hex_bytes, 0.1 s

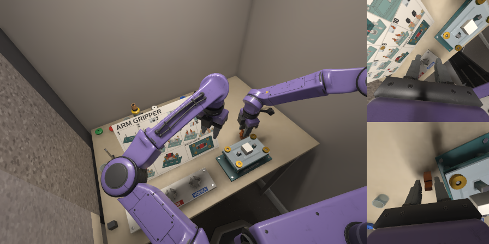R 258 686 500, 0 100 1, 21 0 -98, 34. L 67 513 376, 0 100 0, 83 0 -56, 37. Base. Camera 747, -5 77 64, 100 7 0

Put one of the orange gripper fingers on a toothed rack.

8037FF85E800800800A308008008008008008009BE800800800
